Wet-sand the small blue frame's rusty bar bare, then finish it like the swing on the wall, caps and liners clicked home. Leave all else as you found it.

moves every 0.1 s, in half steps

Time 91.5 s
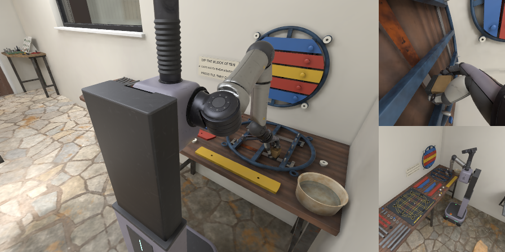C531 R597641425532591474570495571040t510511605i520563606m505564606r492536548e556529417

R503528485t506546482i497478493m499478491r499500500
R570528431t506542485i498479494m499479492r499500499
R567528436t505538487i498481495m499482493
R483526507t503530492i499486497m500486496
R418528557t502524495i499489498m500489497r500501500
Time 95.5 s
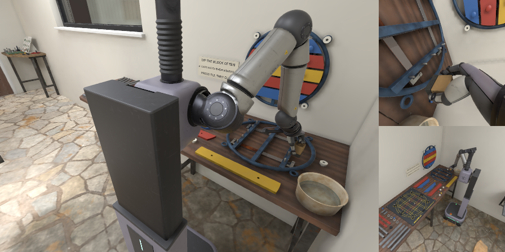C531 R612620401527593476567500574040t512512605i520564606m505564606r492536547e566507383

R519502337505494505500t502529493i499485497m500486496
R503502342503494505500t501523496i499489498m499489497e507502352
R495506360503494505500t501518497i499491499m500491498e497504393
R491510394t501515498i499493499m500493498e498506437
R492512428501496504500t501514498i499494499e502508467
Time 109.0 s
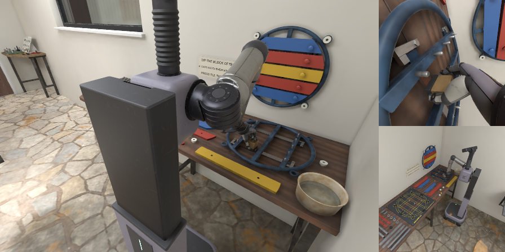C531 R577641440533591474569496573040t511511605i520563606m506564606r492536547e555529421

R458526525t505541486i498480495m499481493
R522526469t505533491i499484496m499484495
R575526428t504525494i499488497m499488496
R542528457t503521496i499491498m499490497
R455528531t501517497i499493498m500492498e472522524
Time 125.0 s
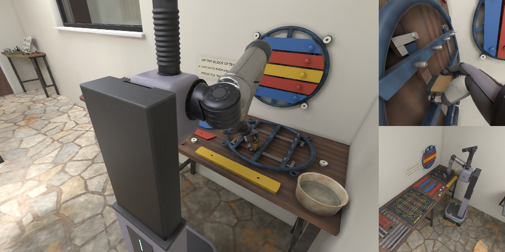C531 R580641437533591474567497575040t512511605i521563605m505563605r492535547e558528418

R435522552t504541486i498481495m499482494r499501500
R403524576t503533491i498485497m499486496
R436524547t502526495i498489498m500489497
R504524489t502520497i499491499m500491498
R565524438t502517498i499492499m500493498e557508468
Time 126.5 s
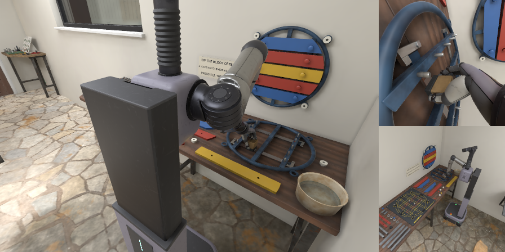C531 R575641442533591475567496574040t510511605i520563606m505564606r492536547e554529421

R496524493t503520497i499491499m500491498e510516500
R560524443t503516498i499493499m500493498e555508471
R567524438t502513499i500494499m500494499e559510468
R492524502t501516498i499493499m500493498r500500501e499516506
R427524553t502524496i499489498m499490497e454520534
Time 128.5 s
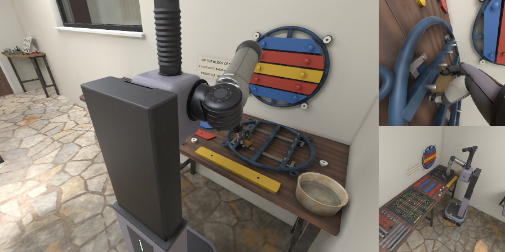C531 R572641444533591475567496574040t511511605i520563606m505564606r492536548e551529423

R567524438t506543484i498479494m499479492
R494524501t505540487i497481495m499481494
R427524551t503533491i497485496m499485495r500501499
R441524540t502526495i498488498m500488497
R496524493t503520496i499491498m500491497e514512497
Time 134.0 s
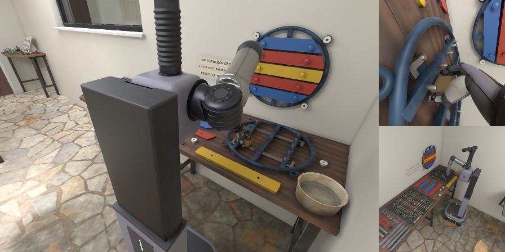C531 R572641444532591475567497574041t512510605i520564606m505564606r492536547e552529423

R567524436t501514498i499494499m500494498
R492524502t501516498i499493499m500493499
R427524553t501524495i499490498m499490497r500500502e452520534
R441524540t503536490i498483496m499484495e465520527
R496524493t506547481i497477493m499478491e510514500
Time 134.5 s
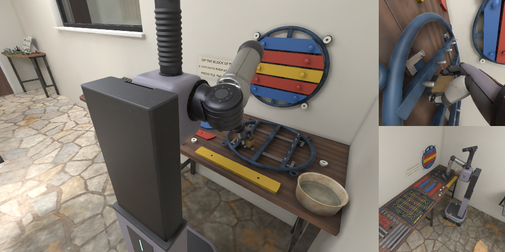C531 R572641444533591475567496574040t511511605i520563606m505564606r492536548e551529423

R560524441t506546482r499500500e555508471
R567524436t506544483i498478494m499478492r499500499e553510471
R494524499t504541486i498480495m499480493e497516507
R427524551t503534490i498483496m500484495e450522534
R441524540t502527494i499487498m500488497e465520527
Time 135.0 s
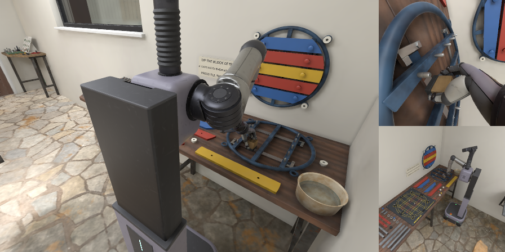C531 R575641442533591475567496574040t512511605i520563606m505564606r492536547e553529422

R496524493t502521496i499490498m500490497e508514500
R560524443t502517498i500492499m500492498e554510473
R578522430495500505500t501514498i499493499m500493498e559506468
R534514467m500494499e526504487
R480502510t501522497i499491499m499491498r500500502
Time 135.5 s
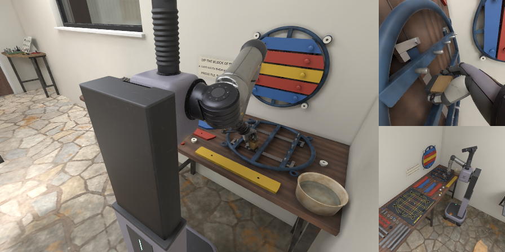C531 R579641438533591474567497575041t513510605i520563606m506563606r492536546e556528420

R462478526t502533492i498485497m499486496
R470448522t504545483i498478493m499479491
R491412506i498477493m499478491
R509398486t504542485i498478494m499479492
R537410460502498502500t504540486i497480494m499481493r500500499
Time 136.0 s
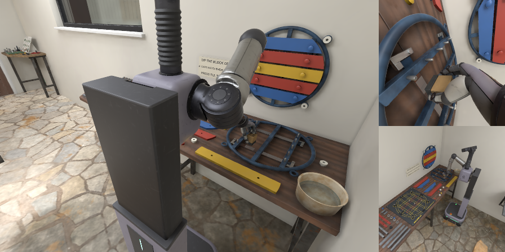C531 R575631441531591473567499574040t513511605i521563606m505564606r492536548e551518417

R566434434t503533491i498484496m500484495
R594462410503498504500t502526494i498487497m500488496e573460406
R611482390503498505500t501520496i499490498m500491497e594478390
R616494373503498505500t500516498i499492499m500492498e603490372
R609498360503498505500t500514498i499493499m500494498e594496357
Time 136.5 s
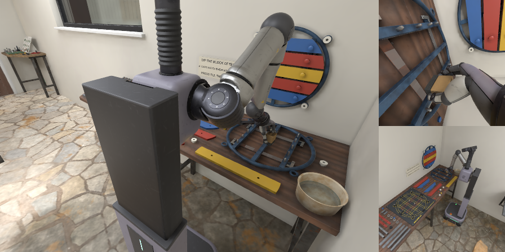C531 R591622427529592475566499575041t513511605i520564606m505564606r492536547e564509398

R595500351503498505500t500517498i499491499m500492498e579500344
R577500342503498504500t501526495i499488498m500488497r500500501
R559498333503498504500t503537488i498482495m499482494
R544498330503496504500t504545483i498478493m499479492
R531498329503496505500t504543484i498478494e498498347
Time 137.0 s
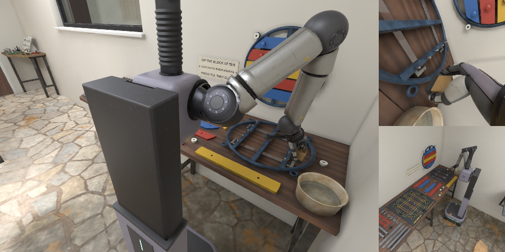C531 R610622393526594478565499576040t513511605i520564606m505564606r492536548e575508366

R523500336503496505500t504541485i498479494r500500499e487498384
R515502360t504538488i497481495m499482494e485496425
R509502392501500504500t503530493i498485497m499486496e490498459
R506500436t502524495i498489498m499489497e494498481
Rt502519497i499491499m499491498e497498495
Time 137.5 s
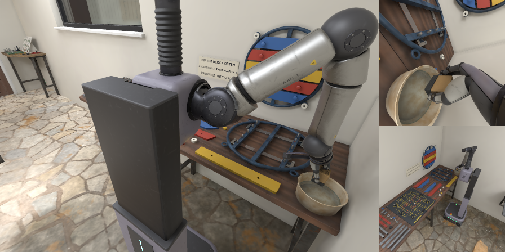C531 R613622368524595481564499577040t513511605i520564606m506564606r492536547e573508350

R500498490498500500500t501515498i499492499m500493498
Rt501514498i499493499m500494498
Rt501517498i499491499m500492498r500500501
Rt502526495i499487498m499488497
R498508502t503538488i498481495m499482494
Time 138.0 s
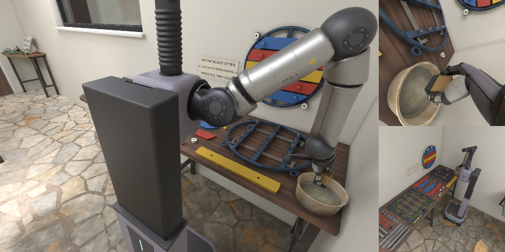C531 R613622366523595480564500577041t513511605i520564606m505564606r492536547e573507350

R498532502t504544483i498477493m499478492e528528519
R497560505t504542485i498478494m499479493e545554522
R497584505t503540486i498479494m500480493e556576513
R496588503t503536489i498482495m500483494r499501499e551582498
R498570500t502528493i498486497m500487496
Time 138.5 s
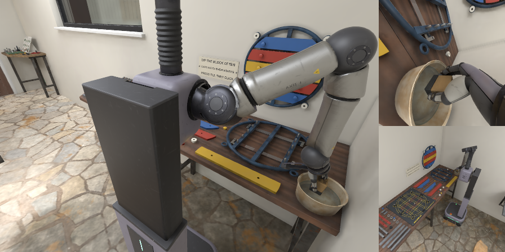C531 R613633367523595480564501577040t513511605i520564606m506564606r492536547e581517353

R498536498t501522496i499489498m499489497
R498488500t501518497i499491499m499492498
R496448503t500516498i500492499
R496422503t500515498i499493499m500493498e462430522
R497416507t501519497i499491498m500491498r500499501e456426535
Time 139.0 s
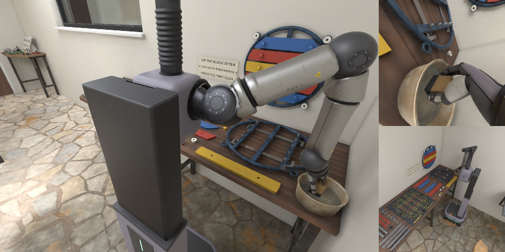C531 R613634367524595480564500577041t513510605i520564606m505564606r491537547e580516353

R496424523500500498500t502528494i499486497m500487496e460434545
R494440550t503538488i498481495m499482494e467448558
R487462590498500498500t504543485i498479494m499479492
R482482626497500496500t504542485
R476494656497502496500t503540487i498480495m499480493
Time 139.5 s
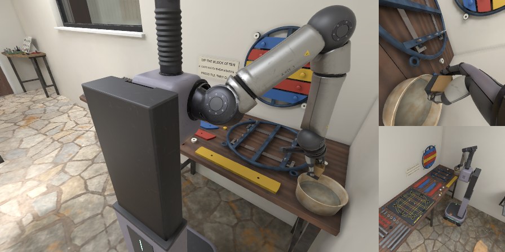C531 R612621378525595480564500577040t513511605i521563606m506564606r491536548e574506367

R467498672497502496500t503536489i498482496m499483494r500501499
R451500675t502529493i498486497m499486496
R434500670497502496500t502523495i498489498m499489497
R413502660t501519497i498491499m499491498
R395502651497502496500t501516498i499492499m499492498
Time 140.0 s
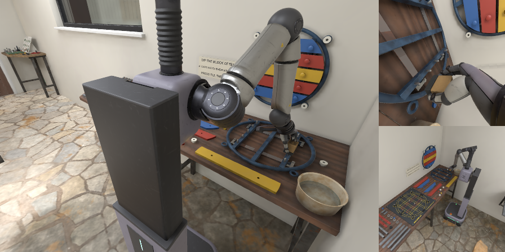C531 R603620411527594477565500576041t513511605i520564606m505564606r491537547e561506399

R381502640t501515498i499492499e364510617
R376506627497502496500t501520497i499490498m500490497e371514591
R383520607t502528494i499487497m500487496r500499501e405522566
R401540587t503538488i498481495m500482493e452536548
R432568558t504541486i498480495m499480493e512558538
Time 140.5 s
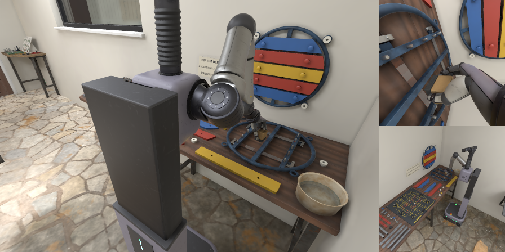C531 R581623435529593475565500576040t513511605i520563606m506564606r491536547e539510417

R462584532500500500500e545574532
R484586513t504539487i498481495m499481493r500501500
R496576503t503535489i498482495m499483494
R501566496t502529493i499486497m500486496r500500499
R488556502t502523496i499489498m500489497e524556516
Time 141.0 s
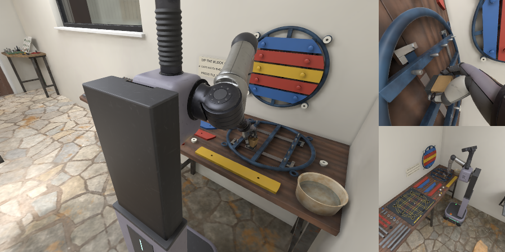C531 R577639439529593475565500576040t513511605i520564606m505564606r491536547e546524423

R447540539t501518497i499491498m500491497e509546515
R424526558t500516498i499493499m499493498e501538514
R459526529t500515498r500500501e520526500
R518526478t501521497i499490499m500491498r500500502e549518482
R575526434t502532492i499484497m500485496e576512462
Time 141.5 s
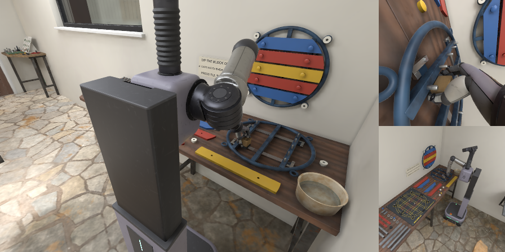C531 R571641445531592477565497576041t513510605i520564606m505564606r492535546e549528424

R574526432t504544484i498478494m500479493e567512466
R494524501t504545483i498478493m499479492e497516507
R423526556497502507500t504543485i498479494m499480493r499501501e467524527
R439524543t503539487i498481495m499482494e491522514
R496524493t503533491i499485496m500485495r499501500e534520487
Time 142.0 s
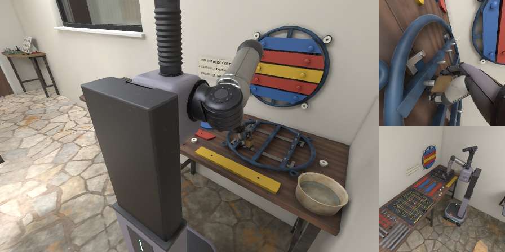C531 R572641444532592477566496575040t512511605i520563606m505563606r492536547e551529423

R563524439t502526494i499488497m500488496e573510459
R571526435t502521496i499490498m500491497
R492524502t501517498i499492499m499493498
R423526556t500515498i499493499m499494499
R439524543t500518498i499492499m500492499
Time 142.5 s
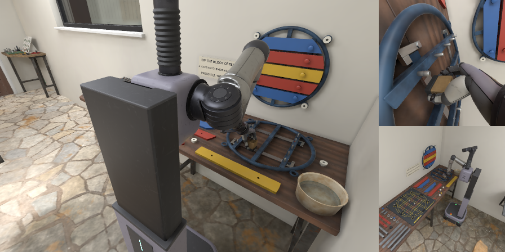C531 R575641441532592477566496575041t512510605i520564606m505564606r492536546e555528421

R496524493t502526495i499488498m500488497r499500502
R561524439t504537489i499482495m500482494
R570526433t504542485i498479494m499480492r500500501
R492526502t504540487m499481493e499516506
R423526556t504539487i498481495e452524536
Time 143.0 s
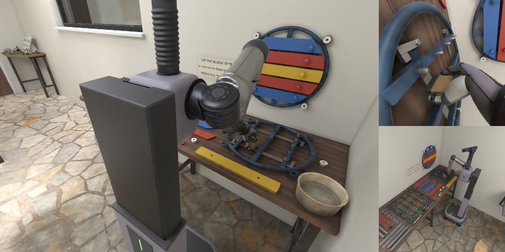C531 R578641439532592476565496576040t512511605i519563606m505563606r492536547e556528420

R439524543t503536489i499482496m500483494r499500500e467520527
R496524493t503530493i499486497m500486496e514514497
R561524439t503524496i499489498m500489497e557508468
R569526435t502519497i499491499m499491498e559510468
R492524502t501516498i500493499m499493498e496518509
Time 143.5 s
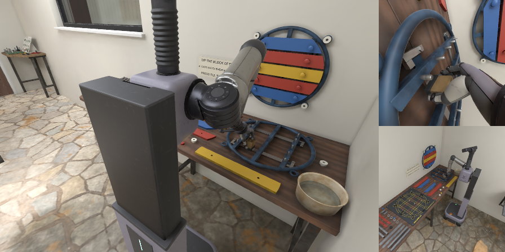C531 R576641440532592477565497576041t513510605i520563606m506563606r491535546e556528420

R423524556t500516498r500501501e448522537
R439524543t501521497i499491498m500491498e461522530
R491524496t502529493i499486497m500487496r500500502e508514500
R544526455t504539488i498481495m500482494e543510479
R563526439t504540487i498480495m499481493r500500501e555510471
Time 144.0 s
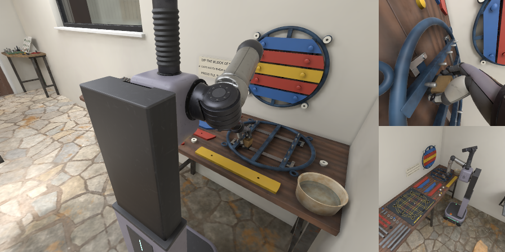C531 R573641443532592477565496575040t512511605i520563606m505563606r492535547e553528422

R555526448e544512477
Rt503538488i498482495m499482494e532514486
Rt502533491i498484496m500484495r499501500
Rt502528493i499487497m500487496
Rt501522496i499490498m500490497
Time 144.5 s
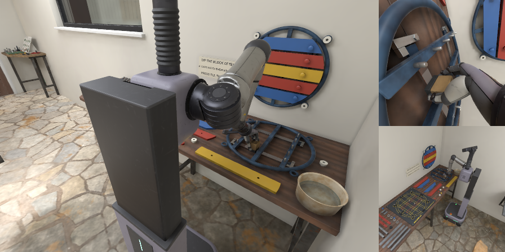C531 R579641438532592477565497576040t513511605i520563606m505563606r492536546e557528419

Rt501518497i500492499m500492498
R485526507t500516498i500493499m500493498
R433524552t501518498i499492499
R399526577t501524496i499489498m499489497r500500502
R436526545t503535491i498484496m499484495
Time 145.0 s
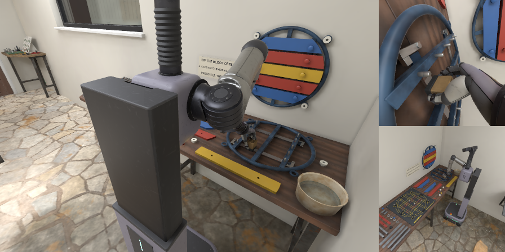C531 R574641442532592477566496575041t512510605i520563606m505564606r492536546e553528422

R504526487495498507500t504541486i498480494m499481493e519514494
R569526435i498480495r499500500e564510465
R574526430t504539487i498481495m500482493e562510465
R494526499t503537488i498482495m500483494e499516506
R423526556t502533491i499484496m500485495e448522537
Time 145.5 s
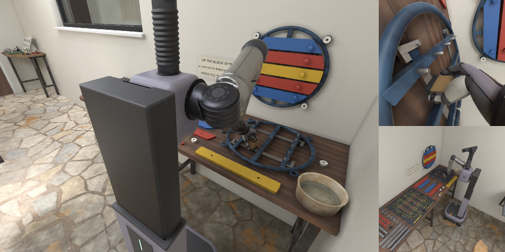C531 R577641439532592476565497576040t513511605i520563606m506563605r492536546e556528420

R439526543t501526495i499488498m499488497e463520530
R496526493t501521496i499490498m499491497r499501500e510514500
R561526439t501517498i499492499m500492498e561510468
R571526435t501514498i500493499m500493498
R494526501t501518497i499492498m500492498r500500502
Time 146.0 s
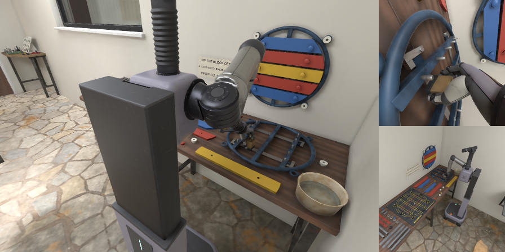C531 R576641440532592476565497576041t513510605i520563606m506563606r491536546e555528420

R425526556t501527495i499488498m499488497
R439526543497500507500t503539488i498482495m499482494
R496526493t506548481i498476493m499477491
R561526439t506546481
R568526433t505544483i497477494m500478492r499500500
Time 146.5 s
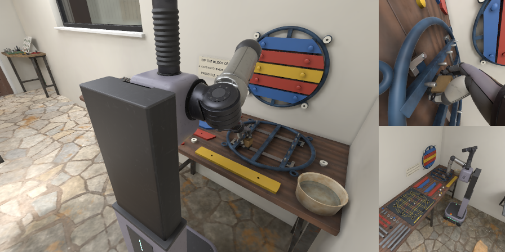C531 R572641444532592476566496575040t512511605i521563606m505564606r492536547e552528422

R492526502t504540486i497480495m500481493e501516506
R423526556t503532491i498484496m499485495e452522534
R439526543t502526494i499488497m499488496
R496526493t502520496i499490498m500490497
R561526439t502517498i499492499m500492498
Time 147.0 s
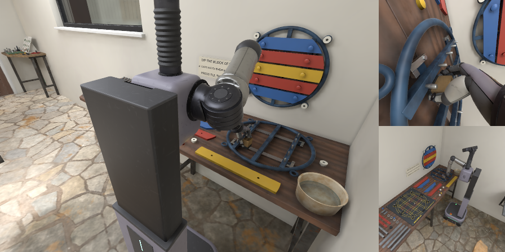C531 R571641444532592476566496575041t512511605i520564606m505564606r492536547e550528423

R571526435t501514498i499493499m500493498
R492526502t500517498i499492499m500492498
R423526556t501525495i499488498m499489497r500500502e450520534
R439526543t503537490i498482496m499483495
R496526493t506547481i497476493m499477491
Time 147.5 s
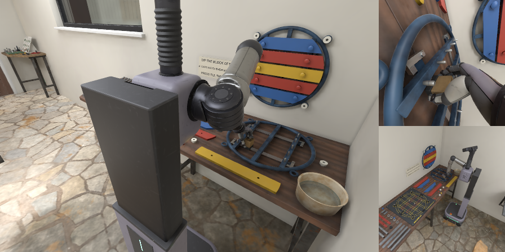C531 R572641444532592476566496575040t511511605i520564606m505564606r492536547e550528423

R561526439t506546482i498477493m499477491
R570526433t505543484i498478494m499479492r499501500
R492526502t504540486i498480495m499481493
R423526556t502533491i498484496m500484495e469524527
R439526543t502526494i499487497m500488496r500501500e493524514
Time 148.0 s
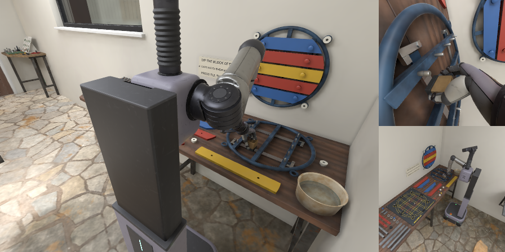C531 R575641442532592476566496575040t512511605i520564606m505564606r492536547e552528422

R496526493t502521496i499490498m500490497e534518487
R563526439t502517498i499491499m500492498e570512462
R570526433t501514498i499493499m500493498r499500500e560510466
R492524502t500515498r499500501e499518506
R423526556t501523496i499489498m500490497r500499502e449526539
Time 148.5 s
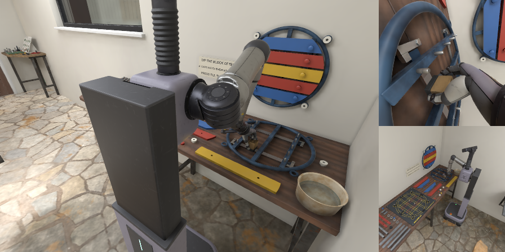C531 R578641439532591476566497575041t513510605i520564606m505564606r492536546e557528419

R439526543t502534491i498484496m499484495e465522529
R496526493t505546482i498477493m499478491e514514497
R561526439t506546482m499477491r499500500
R570526433t505544483m499478492r499501500
R492526502t504542485i497479495m499480493
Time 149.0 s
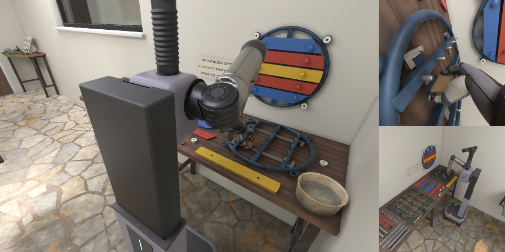C531 R576641440533592476565497576040t513511605i521563605m505563605r492535547e557528419

R423526556t503536489i498483496m499483495
R439526543t502528493i498487497m500487496r499501500
R496526493t502522496i499489498m500489497
R561526439t502518498i499491499m500491498e559510468
R570526433t501515498i500493499m500493498e559510468
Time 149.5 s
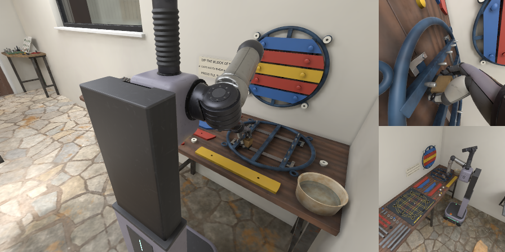C531 R573641443532592476565497576041t513510605i520563606m505564606r492536546e554528421

R492526502t500515498r500500501e498520509
R423526556t501519497i499492498m500492498r500500502e452524536
R439526543497500507500t502528494i498488497m499488496
R496526493t504540487i498481495m499481493r499499502
R561526439t506547481i498476493m499477491r499500501
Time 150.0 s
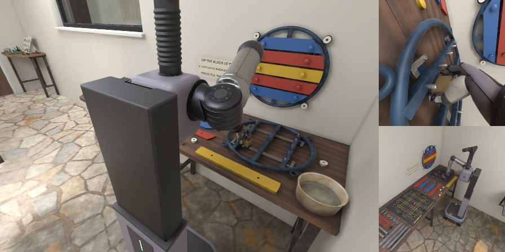C531 R571641444532592476566496575040t512511605i520564605m505564606r492536547e552529422

R570526433r499500500
R492526500t505545483i497477494m499478492
R423526556t504541486i497480495m499480493r500501500
R439526543t503533491i497484497m499485495
R491526496t503526495i498488498m499488497e510516500
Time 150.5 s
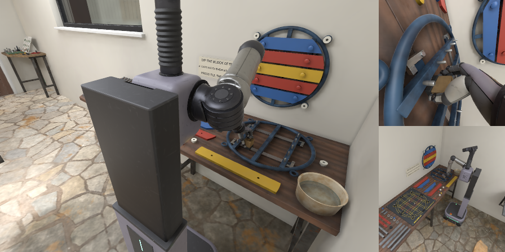C531 R572641444532592476566496575040t511511605i520563606m506564606r492536547e551529423

R544526455t503521496i499490498m499490497e548512476
R563526439t502517498i500492499m500492498e557510470
R555526446t501514498i500493499m500493498e544512477
Rt501517497i499492498m500492498e530514486
Rt501524496i498489498m499489497
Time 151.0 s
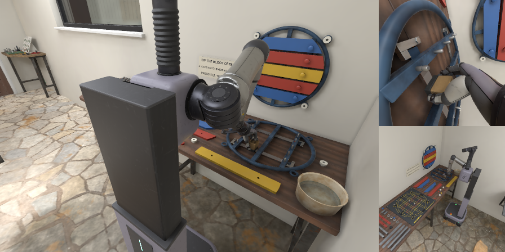C531 R578641438533592476565496576041t513510605i521563606m506563606r492536546e557528419

Rt503535490i498484496m499484495r500500502
Rt505547481i497477493m499478491
Rt505548481i497476493m499477491
R487526507t504546481i498477493m499478491r499500501
R433526552t504543484i498478494m499479492
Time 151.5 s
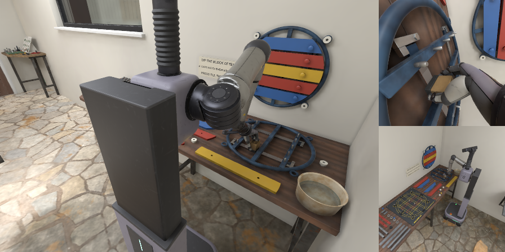C531 R579641437533591476565496576040t513511605i519563605m505563605r492536546e557528419

R401526577t503536489i499482496m499483495r499501500
R436526547t502528493i499486497m500487496
R504526489t502522496i499489498m500489497
R569526435495498507500t501518498i499491499m500491498e563510467
R574526432t501515498i499493499m500493498e563510467
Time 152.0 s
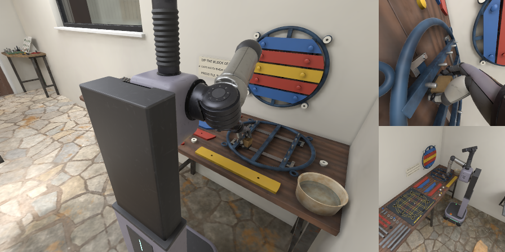C531 R573641443532592476565496576041t513510605i520563606m506563606r492536546e553528422

R494526499t500515498r500500501e503518505
R423526556t501519497i499492499m499492498r500500502
R439526543t502528494i499487497m499488496
R496526493t504540487i498480495m499481493r499499502
R561526439t506547481i498476493m499477491r499500501
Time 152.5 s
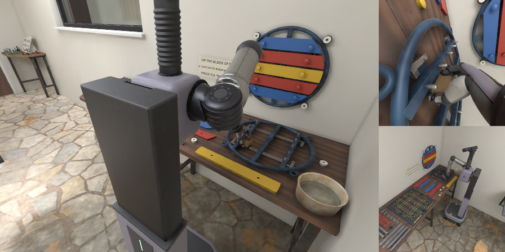C531 R571641444532592476566496575040t512511605i520563606m505564606r492536547e551529423

R570526433t505546482r499500500
R494526499t505544484i497478494m499479492
R423526556t504539488i497481495m500482494e448524537
R439526543t503531492i498485497m500486496e465520527
R496526493t502524495i499489498m500489497r499501500e512516500
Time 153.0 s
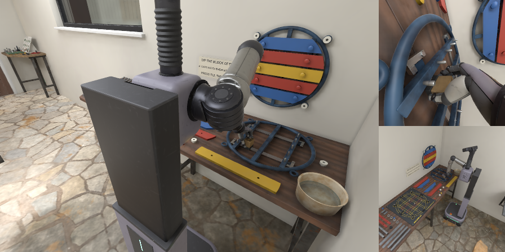C531 R572641444532592476566496575040t511511605i520563606m506564606r492536547e550529423

R561526439t502520497i499491499m500491498e557510470
R571526435t502516498i499492499m500492498e557510470
R492526502t501514499i499494499m499494499e496518509
R423526556t501515498r500500502e446526537
R439526541t501522496i499490498m499491497r500499502e463520528
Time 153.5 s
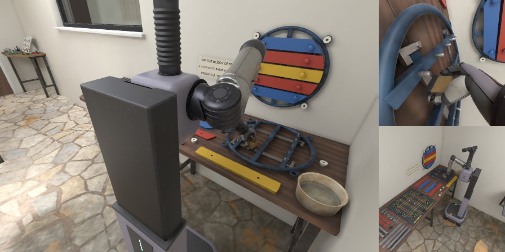C531 R575641442533591476566496575041t512510605i520564606m505564606r492536547e552528422

R496526491t503532492i499485496m500485495r499499502e510518500
R561526439t505543484i498478493m500478491e559510470
R571526435t506546482i498476493m499477491r499500500
R492526502t506545482r500501500
R423526556t505543484i497479494m498479492e465530529
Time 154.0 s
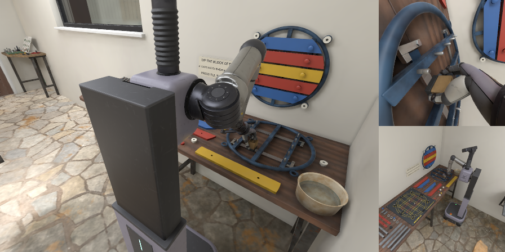C531 R577641439533591476565496576039t511511605i521563605m505563606r492535547e554528421

R439526541t504537488i497483495m499483494r500501500e489528516
R496526491t504529493i498486497m500486496e534520487
R563526439495498507500t503523496i499489498m500489497r499500499e571512459
R570526433t502519497i499491499m500491498
R492526502t501516498i499493499m500493498
